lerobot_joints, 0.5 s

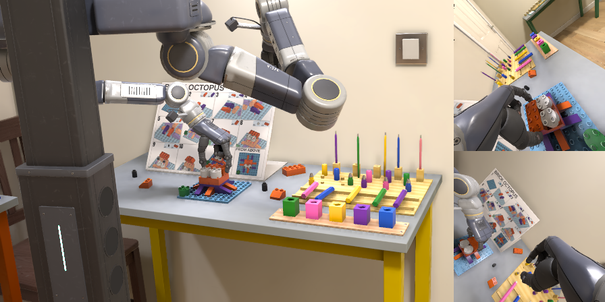R joints 83 70 -55 121 76 -94 16, 397 -319 312, 0 0 -100, 99 17 0, 9, tips 15 30 124, 15 64 126, 6 43 74, -10 40 66, -22 40 59. L joints 5 65 -88 66 90 -50 -42, 446 -136 69, 0 -1 -100, 7 100 -1, 39, tips 17 -8 124, 26 -79 126, 6 -45 63, -10 -43 56, -22 -41 51. Torso joints 601. Base. Camera -1179 -675 600, 92 29 -27, 28 -96 -7
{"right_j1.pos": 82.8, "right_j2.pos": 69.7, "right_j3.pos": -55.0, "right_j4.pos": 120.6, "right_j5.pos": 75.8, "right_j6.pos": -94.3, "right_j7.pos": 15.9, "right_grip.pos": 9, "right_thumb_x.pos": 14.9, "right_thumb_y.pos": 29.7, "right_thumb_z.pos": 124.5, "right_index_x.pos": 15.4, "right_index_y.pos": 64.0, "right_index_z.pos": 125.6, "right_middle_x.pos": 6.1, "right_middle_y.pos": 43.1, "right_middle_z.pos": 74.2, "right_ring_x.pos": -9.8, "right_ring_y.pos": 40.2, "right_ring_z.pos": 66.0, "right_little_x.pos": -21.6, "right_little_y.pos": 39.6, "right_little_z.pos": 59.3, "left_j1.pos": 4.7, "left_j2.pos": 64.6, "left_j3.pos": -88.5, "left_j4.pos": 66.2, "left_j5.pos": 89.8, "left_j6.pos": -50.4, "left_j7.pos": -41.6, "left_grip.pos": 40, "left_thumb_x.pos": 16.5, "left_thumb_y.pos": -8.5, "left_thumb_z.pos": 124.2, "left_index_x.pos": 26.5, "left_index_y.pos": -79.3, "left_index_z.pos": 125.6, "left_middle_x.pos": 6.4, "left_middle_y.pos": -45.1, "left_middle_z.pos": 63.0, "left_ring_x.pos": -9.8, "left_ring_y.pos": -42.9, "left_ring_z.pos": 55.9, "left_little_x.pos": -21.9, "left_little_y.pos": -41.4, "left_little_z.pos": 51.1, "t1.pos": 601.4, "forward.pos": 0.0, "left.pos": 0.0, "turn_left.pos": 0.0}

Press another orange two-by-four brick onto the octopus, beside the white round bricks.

{"right_j1.pos": 82.5, "right_j2.pos": 69.9, "right_j3.pos": -55.0, "right_j4.pos": 120.1, "right_j5.pos": 75.8, "right_j6.pos": -94.3, "right_j7.pos": 15.9, "right_grip.pos": 9, "right_thumb_x.pos": 14.8, "right_thumb_y.pos": 29.1, "right_thumb_z.pos": 124.0, "right_index_x.pos": 15.2, "right_index_y.pos": 63.4, "right_index_z.pos": 125.6, "right_middle_x.pos": 6.1, "right_middle_y.pos": 43.2, "right_middle_z.pos": 74.4, "right_ring_x.pos": -9.8, "right_ring_y.pos": 40.2, "right_ring_z.pos": 66.1, "right_little_x.pos": -21.4, "right_little_y.pos": 39.6, "right_little_z.pos": 59.4, "left_j1.pos": 4.3, "left_j2.pos": 63.6, "left_j3.pos": -88.5, "left_j4.pos": 64.9, "left_j5.pos": 89.9, "left_j6.pos": -50.4, "left_j7.pos": -43.3, "left_grip.pos": 25, "left_thumb_x.pos": 18.5, "left_thumb_y.pos": -48.9, "left_thumb_z.pos": 114.7, "left_index_x.pos": 20.0, "left_index_y.pos": -42.7, "left_index_z.pos": 113.9, "left_middle_x.pos": 6.4, "left_middle_y.pos": -44.4, "left_middle_z.pos": 62.9, "left_ring_x.pos": -9.8, "left_ring_y.pos": -43.0, "left_ring_z.pos": 55.5, "left_little_x.pos": -21.3, "left_little_y.pos": -41.5, "left_little_z.pos": 51.9, "t1.pos": 600.3, "forward.pos": 0.0, "left.pos": -0.1, "turn_left.pos": 0.0}
